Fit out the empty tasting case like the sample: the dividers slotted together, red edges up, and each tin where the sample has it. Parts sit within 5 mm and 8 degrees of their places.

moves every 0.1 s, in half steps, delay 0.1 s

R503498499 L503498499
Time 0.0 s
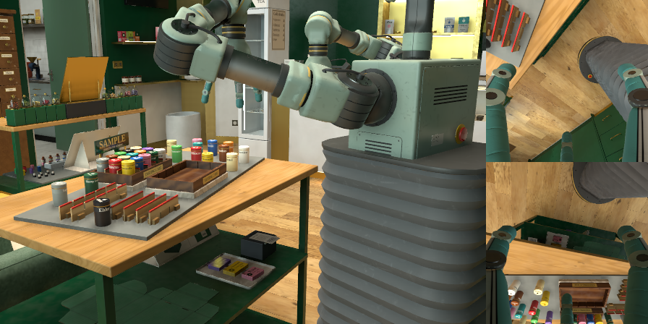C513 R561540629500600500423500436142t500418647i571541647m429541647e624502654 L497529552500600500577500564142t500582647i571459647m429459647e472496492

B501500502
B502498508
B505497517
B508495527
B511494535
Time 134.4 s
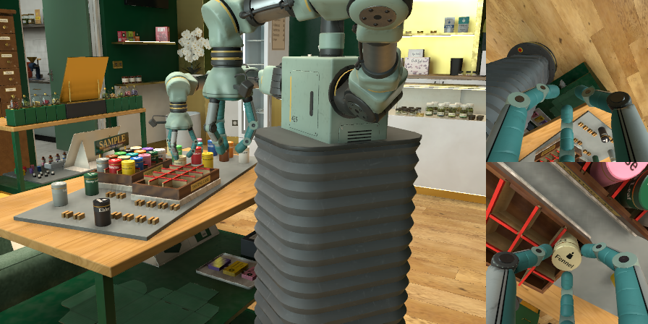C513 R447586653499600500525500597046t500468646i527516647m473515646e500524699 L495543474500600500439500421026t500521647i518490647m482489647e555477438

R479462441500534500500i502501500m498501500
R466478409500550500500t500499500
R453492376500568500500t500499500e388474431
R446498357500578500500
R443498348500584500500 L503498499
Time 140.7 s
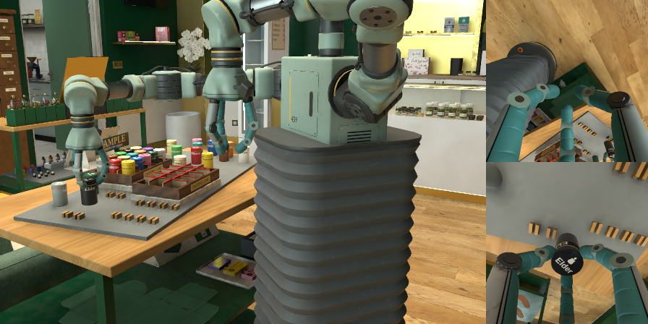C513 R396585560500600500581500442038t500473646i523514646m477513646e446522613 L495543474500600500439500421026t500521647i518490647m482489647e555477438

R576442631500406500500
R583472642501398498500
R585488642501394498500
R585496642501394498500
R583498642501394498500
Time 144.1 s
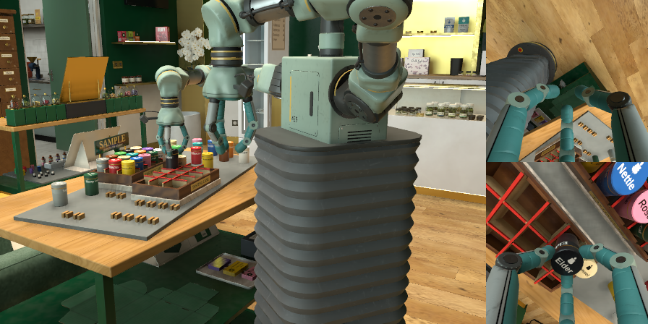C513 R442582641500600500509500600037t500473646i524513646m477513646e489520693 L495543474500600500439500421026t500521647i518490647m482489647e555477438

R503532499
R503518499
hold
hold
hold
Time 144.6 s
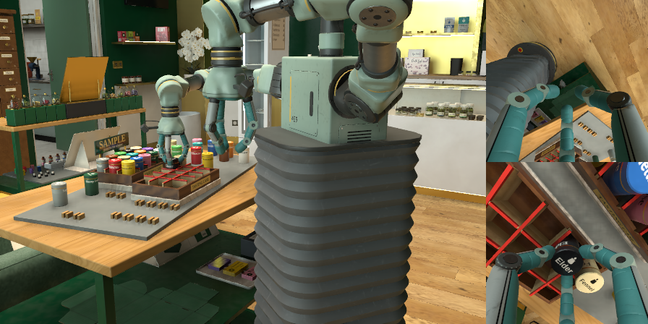C513 R442589641500600500509500600037t500473646i524513646m477513646e488521693 L495543474500600500439500421026t500521647i518490647m482489647e555477438

R502496501t500511496i486492494m513493495
R502494501t500504499i495497499m505497499
R502492501t500499500i501500500m499500500
R503490499t500498500i502501500m498501500
R503480499t500497500i502501500m498502500
R503468499t500496500i503502500m497502500
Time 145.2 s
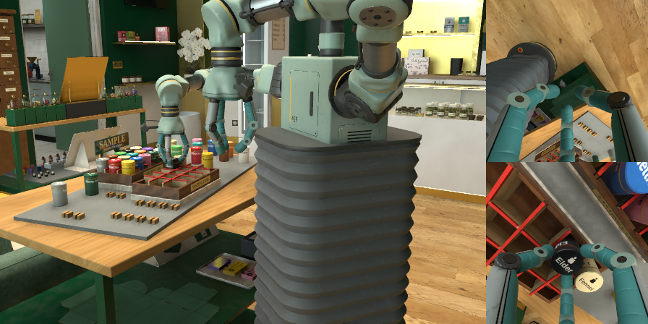C513 R442589641500600500509500600042t500471647i526514647m475514647e489521693 L495543474500600500439500421026t500521647i518490647m482489647e555477438

R503456509500502500500t500496500i503502500m496502500
R505452525500508500500
R509464557500518500500m498501500
R512478590500528500500
R517492625500538500500
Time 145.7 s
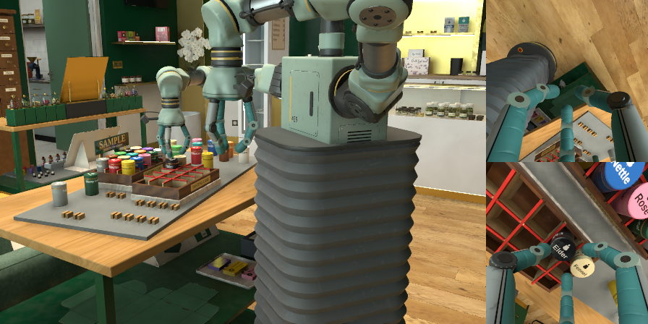C513 R442581644500600500513500599050t500467647i529517647m471516647e492521695 L495543474500600500439500421026t500521647i518490647m482489647e555477438

R519496645500546500500
R520496655502550501500e587530531
R522496658502550501500e576534524
R521498660502550501500e567530519
R522498658502550501500
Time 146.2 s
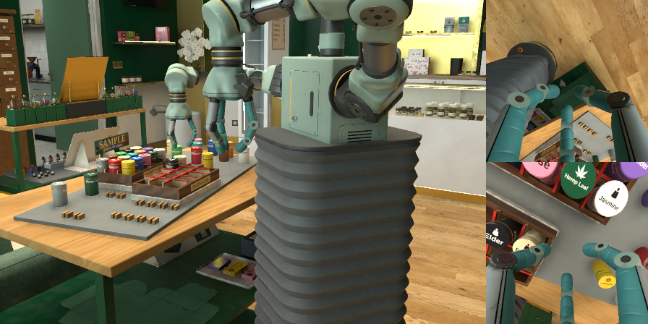C513 R445581674500600499543501590051t500466647i529517647m471517647e509527703 L495543475500600500439500421026t500521647i518490647m482489647e555477438

R522498658502550501500
R522496658502550501500
R521496660502550501500e516504503
R521496660502550501500
R520498657502550501500
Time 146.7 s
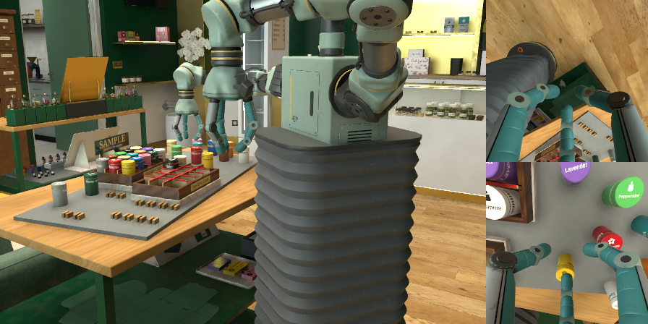C513 R449581707500600499573501569051t500466647i529517647m471517647e519529705 L495543475500600500439500421026t500521647i518490647m482489647e555477438

R520502655503550499500
R519516646503546499500
R517532631502542501500
R512540600502532501500
R509536570502522501500
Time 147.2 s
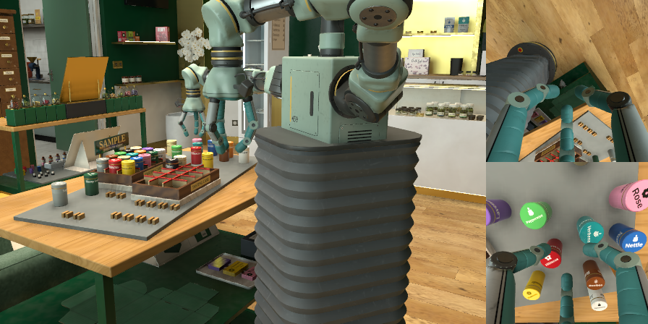C513 R452583737500600499591500542051t500466647i529517647m471517647e513527704 L495543475500600500439500421026t500521647i518490647m482489647e555477438

R503520537504512501500
hold
R501498503
hold
hold
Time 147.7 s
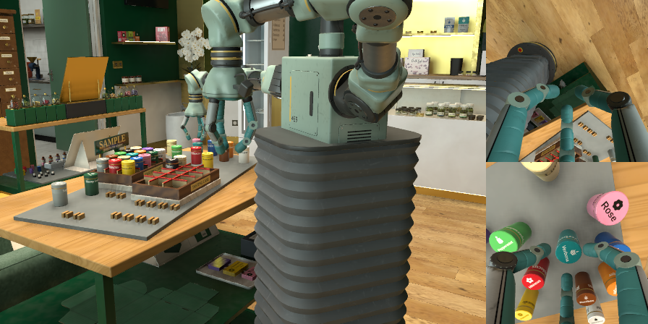C513 R453589749500600500596500530051t500466647i529517647m471517647e506526702 L495543474500600500439500421026t500521647i518490647m482489647e555477438

R504506499
R506516500500498500500
R506526500
R507530498
R505528497
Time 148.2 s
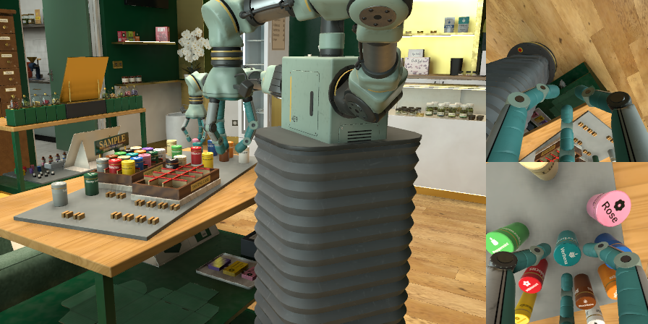C513 R453591749500600500595500530051t500466647i529517647m471517647e506526702 L495543475500600500439500421026t500521647i518490647m482489647e555477438

R505522497
R503512499
hold
hold
hold
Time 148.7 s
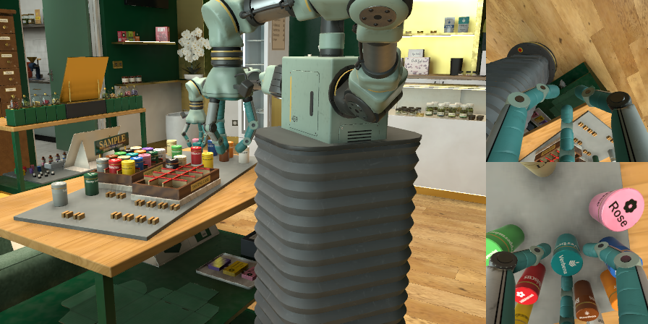C513 R453596749500600500595500530051t500466647i529517647m471517647e505527701 L495543475500600500439500421026t500521647i518490647m482489647e555477438

hold
hold
R504496495
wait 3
Rt500504500i496498500m504498500
Rt500505500i495497500
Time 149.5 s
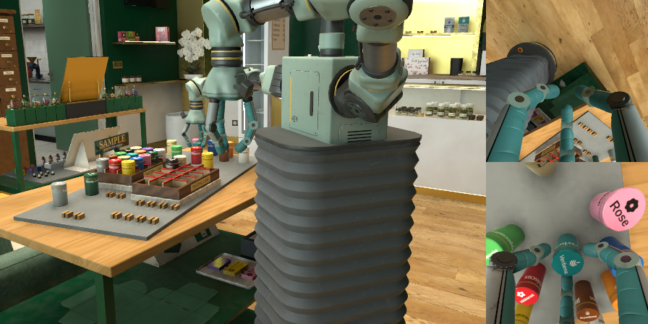C513 R453596749500600500595500530051t500466647i529517647m471517647e505527702 L495543475500600500439500421026t500521647i518490647m482489647e555477438

Rt500505500i495497500m504498500
Rt500505500i495497500m504498500
Rt500505500i498499500m504498500
Rt500503499i495497498m504498499
Rt500508496i488493494m511493495
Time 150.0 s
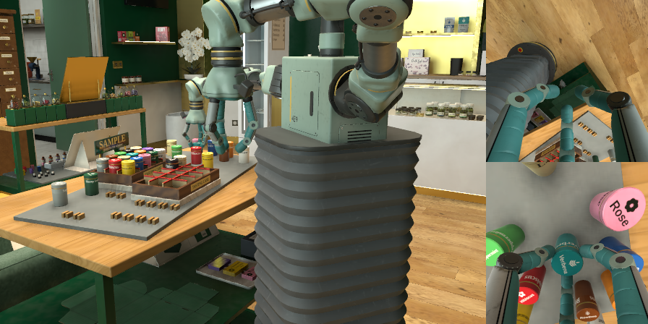C513 R453596749500600500595500530040t500473647i525514647m475515647e505527701 L495543475500600500439500421026t500521647i518490647m482489647e555477438

Rt500514494i481489491m518489491
R503492497t500515494i480489491m520489491
R503478497
R501458496i481490491
R502426488500496500500
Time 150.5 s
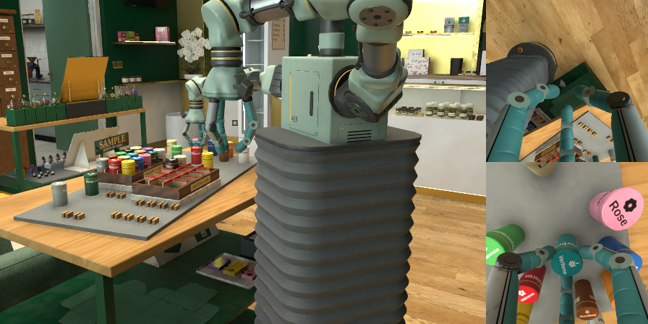C513 R453595749500600500595500530037t500474646i523513646m476513646e505527702 L495543475500600500439500421026t500521647i518490647m482489647e555477438

R501398475500492500500
R500378448500480500500e536496511
R499376418500468500500e544494514
R497396384500454500500e550488514 Le496498501
R496424358500446500500
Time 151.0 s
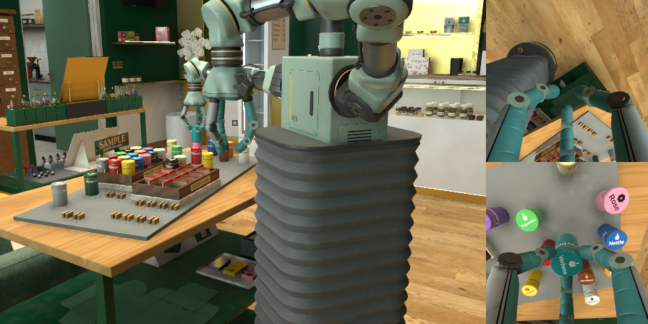C513 R453574740499600500591501542037t500474646i523513646m476513646e512526704 L495543475500600500439500421026t500521647i518490647m482489647e555477438

R495458341499440497500
R496480333499436497500
R495492331498434499500
R497498331498434499500e494504498
R495500329496434499500e477504495
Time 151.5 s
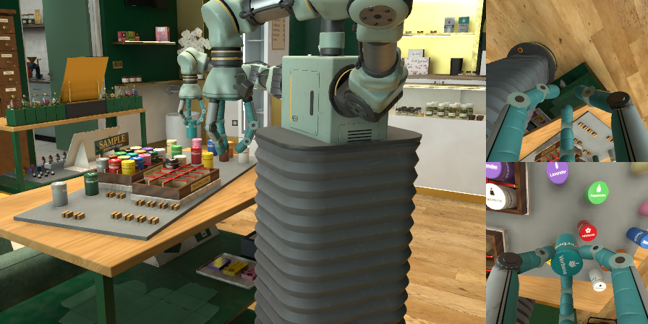C513 R451567708499600501565500576037t500474646i523513646m476513646e520524706 L495543474500600500439500421026t500521647i518490647m482489647e555477438

R495500329497436497500e459504491
R495498329496436499500
R497498331498436499500
R496498333498434499500
R496498333498434499500
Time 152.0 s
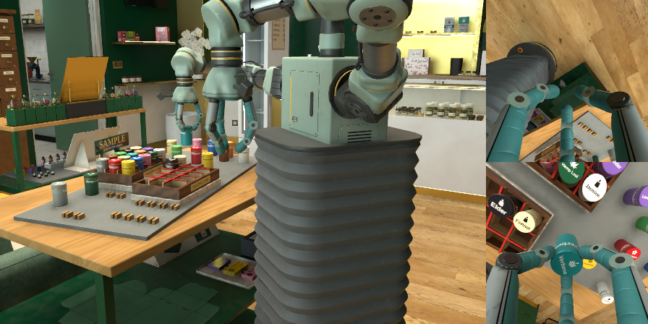C513 R450567673499600500524500597037t500474646i523513646m476513646e513524704 L495543474500600500439500421026t500521647i518490647m482489647e555477438

R496496333498436499500
R495498335498436499500
R495500341498438499500e387482439
R496504352498444499500e392480437
R497520382498454499500
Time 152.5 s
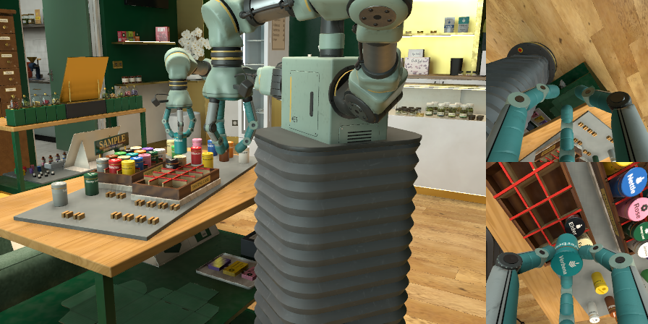C513 R449567639500600500477500597037t500474646i523513646m476513646e493521696 L495543474500600500439500421026t500521647i518490647m482489647e555477438

R500538414500466500500
R503546451
R503540478
R502524494497498501500i482489491m520491490
hold
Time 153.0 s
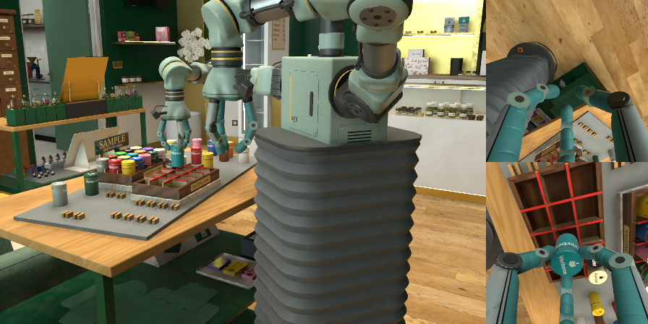C513 R449574624500600501459500591037t500474646i523513646m476513646e480520687 L495543474500600500439500421026t500521647i518490647m482489647e555477438

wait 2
Ri481490491m519490491
hold
R502498501
R501498503
hold
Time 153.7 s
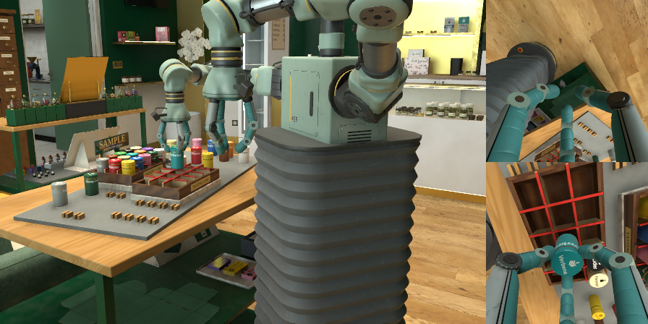C513 R448576624500600499459500591037t500474646i523512646m477514646e480521687 L495543474500600500439500421026t500521647i518490647m482489647e555477438

hold
hold
R503508499
R503518499
R503528499i481491492m518489492
R502534501
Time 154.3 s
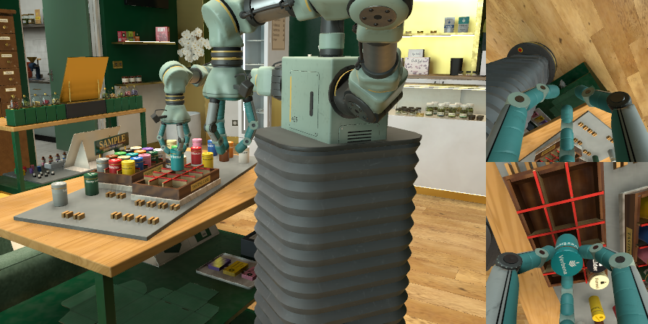C513 R448578624500600500459500591037t500474646i523512646m477514646e480521687 L495543474500600500439500421026t500521647i518490647m482489647e555477438

R502542501
R502548501
R503546499
R503536499
R504522499
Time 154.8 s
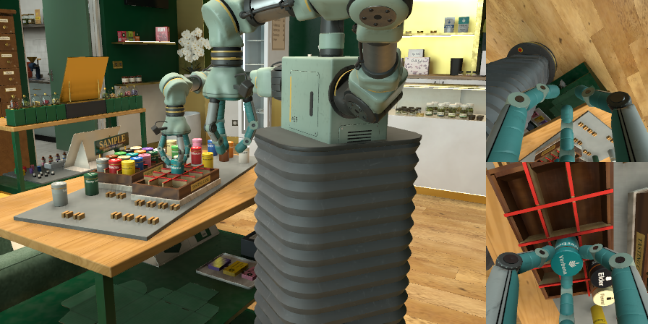C513 R448587624500600500459500591037t500474646i523513646m476513646e480524687 L495543474500600500439500421026t500521647i518490647m482489647e555477438

hold
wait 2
R502496501t500511496i486493494m515492494
R500494500t500504499i495497499m505497499
Rt500499500i501500500m499500500
R503490499t500498500i502501500m498501500
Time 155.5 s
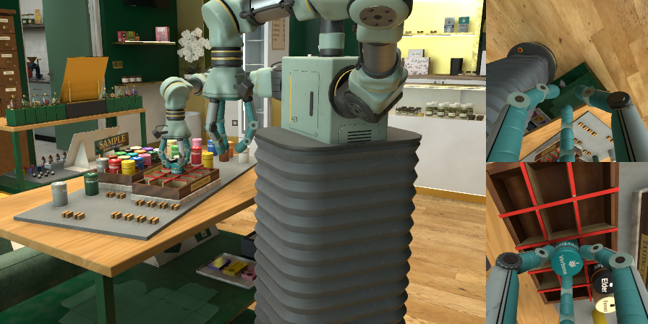C513 R448589624500600499459500591038t500473646i523513647m475514646e480525687 L495543474500600500439500421026t500521647i518490647m482489647e555477438

R503480499t500497500i502502500m498501500
R504466499t500496500i503502500m497502500
R501454509500506500500t500496500i504503500m497502500
R501450523500516500500t500497500
R495462555500536500500
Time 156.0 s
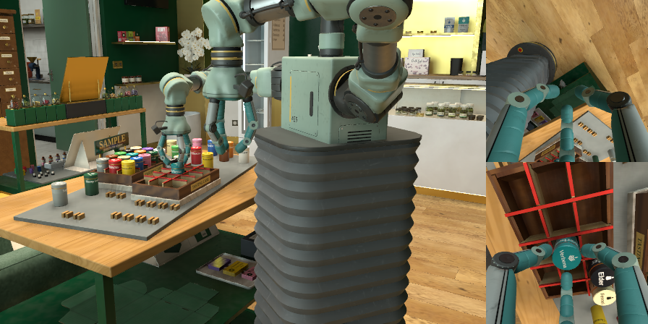C513 R448585624500600499459500591048t500468647i527516647m472516647e480524688 L495543474500600500439500421026t500521647i518490647m482489647e555477438

R491478587500558500500
R486492624500582500500
R483496648500596500500
R481498662502606501500
R479496665502608501500
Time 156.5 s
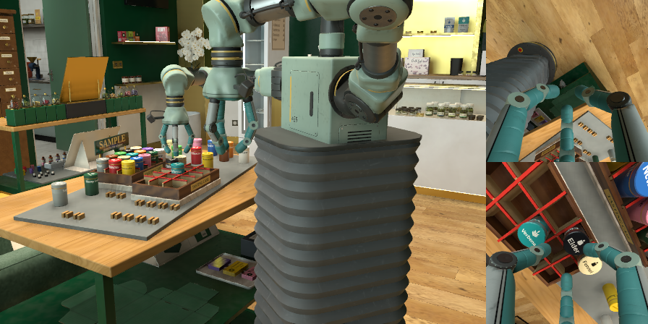C513 R446581643500600499501501600051t500466647i529517647m470516647e493523696 L495543474500600500439500421026t500521647i518490647m482489647e555477438

R481498666503608499500
R481496666502608501500
R481496666502608501500
R481496666502610501500
R481498666502610501500e505504504
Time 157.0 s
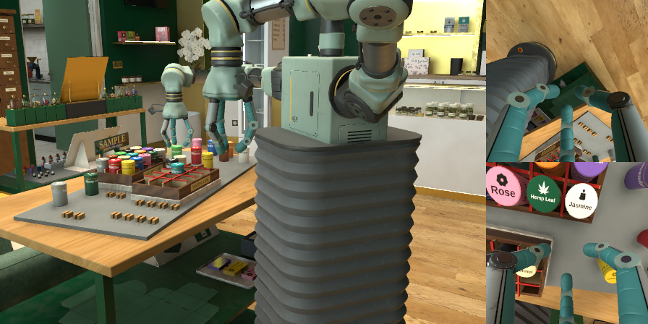C513 R441580678500600500572500570051t500466647i529517647m470516647e507522702 L495543475500600500439500421026t500521647i518490647m482489647e555477438

R482498664502610501500e488506498
R480498664502608501500
R481500660502606501500
R483516648502598501500
R485532627502586501500
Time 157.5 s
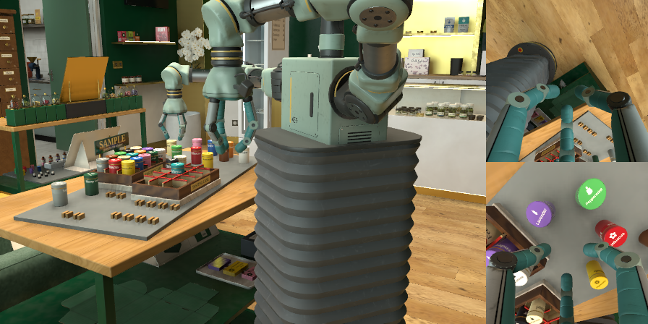C513 R436581713500600499600500497051t500466647i529517647m470516647e505523702 L495543475500600500439500421026t500521647i518490647m482489647e555477438

R488540593502562501500
R492538558502538501500
R496524526502518501500e465504485
Re482500492
hold
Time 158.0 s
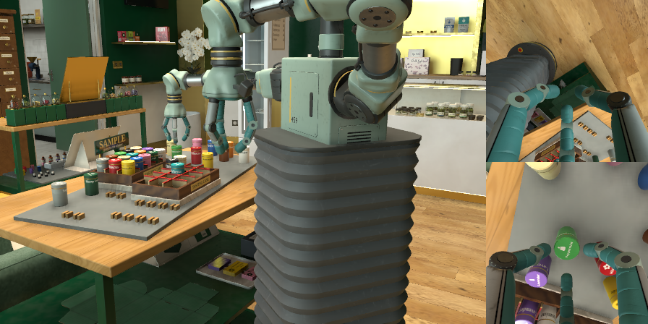C513 R433588732500600499589499455051t500466647i529517647m470516647e493525696 L494543475500600500439500421026t500521647i518490647m482489647e555477438

R501496498502500501500
hold
hold
hold
R503496497
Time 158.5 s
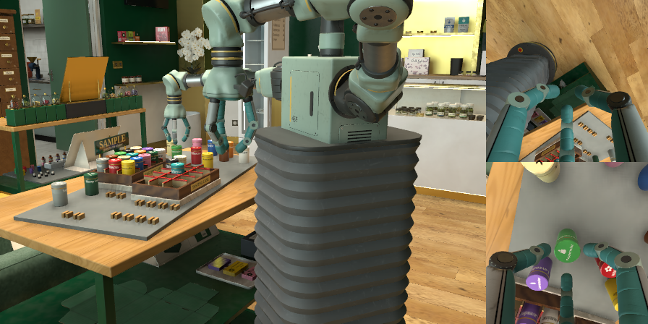C513 R433589733500600500589500454051t500466647i529517647m470516647e493525696 L495543475500600500439500421026t500521647i518490647m482489647e555477438

R503502497
R505510497
R504520499
R504528499
R503530499
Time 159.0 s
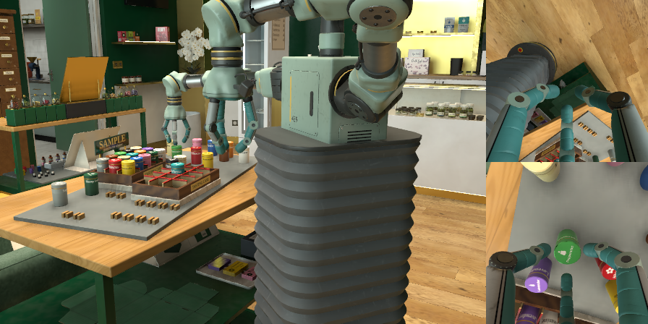C513 R433590733500600500589500454051t500466647i529517647m470516647e493525696 L495543475500600500439500421026t500521647i518490647m482489647e555477438

R503528499
R503520499
hold
hold
hold
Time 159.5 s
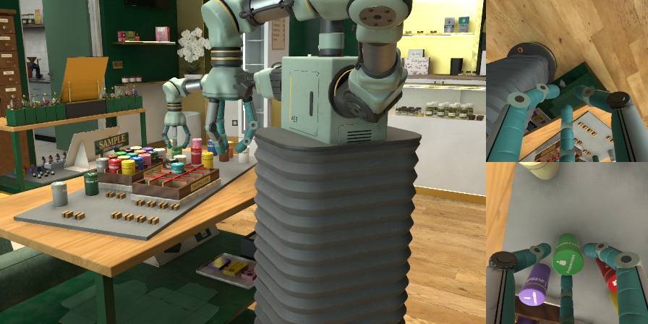C513 R433596733500600500589500454051t500466647i529517647m470516647e492527695 L495543475500600500439500421026t500521647i518490647m482489647e555477438

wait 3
R505494497
hold
hold
R503496497
hold
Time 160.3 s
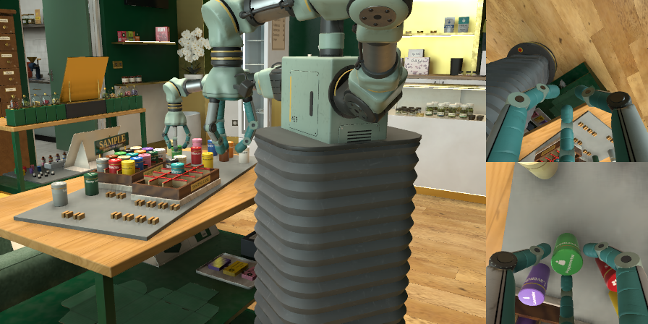C513 R433596733500600500589500454051t500466647i529517647m470516647e492526696 L495543475500600500439500421026t500521647i518490647m482489647e555477438

hold
Rt500505500i495497500m505498500
hold
Rt500505500i495497500m505498500
Rt500505500i495497500m505497500
Rt500501500i499499500m505497500
Rt500503499i495497498m505497498
Rt500509496i488492494m511493494
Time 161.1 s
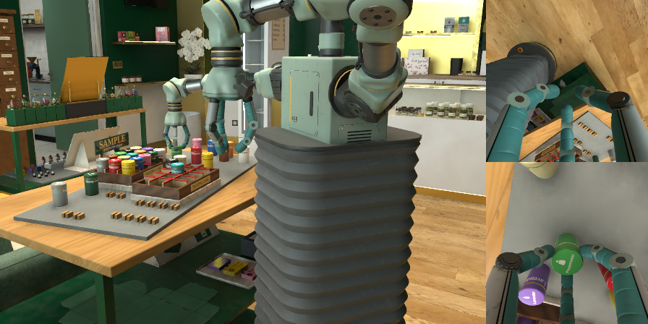C513 R433596732500600500589500454040t500472647i524514647m476514647e492526696 L495543475500600500439500421026t500521647i518490647m482489647e555477438

Rt500514494i482490491m516490491
R503486497t500511496i486492494m513493494
R503470497t500511496i486492494
R505438485t500512495i484491493m515492494
R505406464500502500500t500514495i482490492m517491493
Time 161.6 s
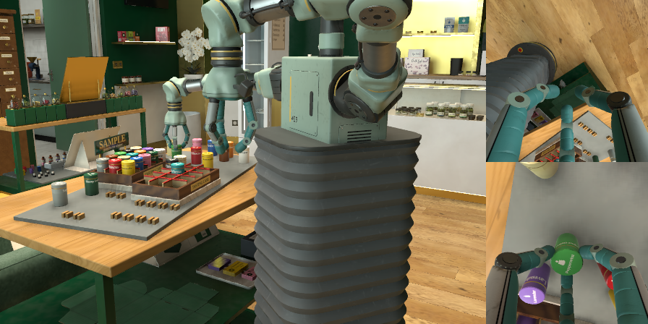C513 R433595732500600500589500454038t500473646i523514646m477513646e493526696 L495543475500600500439500421026t500521647i518490647m482489647e555477438

R506382433t500515494i481489491m518490492
R506376401500506500500
R508390375500506500500
R506414353500508500500
R507442339498508499500
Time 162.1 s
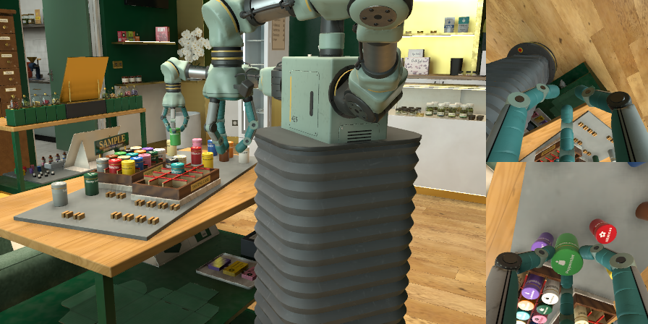C513 R434574718500600500588500452037t500473646i523514646m477513646e502522700 L495543475500600500439500421026t500521647i518490647m482489647e555477438

R507468332498510499500
R508486328498510499500
R508496328498510499500
R509500327498508499500
R508500328498508499500
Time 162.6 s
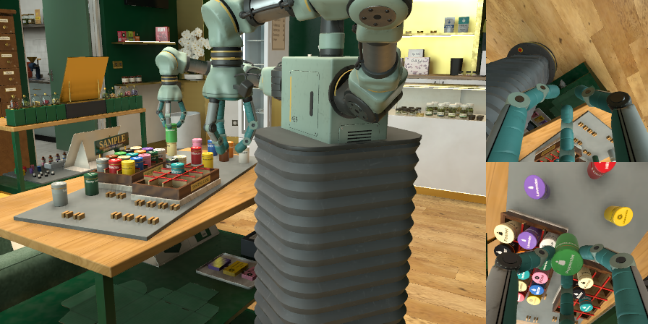C513 R435566685499600501584501446037t500473646i523514646m477513646e503521701 L495543475500600500439500421026t500521647i518490647m482489647e555477438

R508498328498508499500e432494468 Le496502501
R507498330498510499500
R508496335498510499500
R509498346498508499500
R507506370498506499500
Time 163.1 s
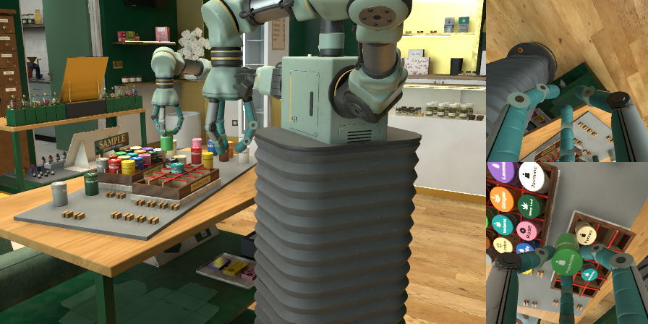C513 R436567653499600501581501441037t500473646i523514646m477513646e489520694 L495543475500600500439500421026t500521647i518490647m482489647e555477438

R507516404498504499500
R506518441498504499500
R505512472
hold
hold
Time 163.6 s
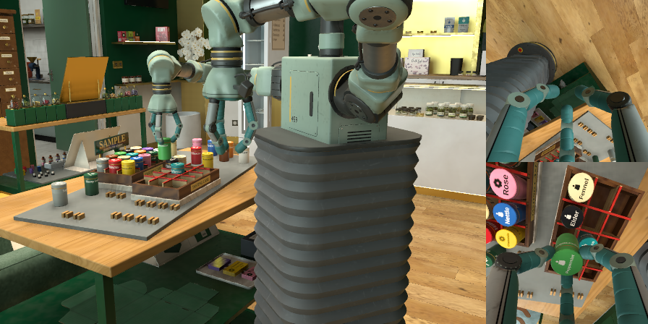C513 R437570630500600500578500438037t500473646i523514646m477513646e479521686 L495543474500600500439500421026t500521647i518490647m482489647e555477438

hold
hold
Ri482488491m519491491
hold
R502498501
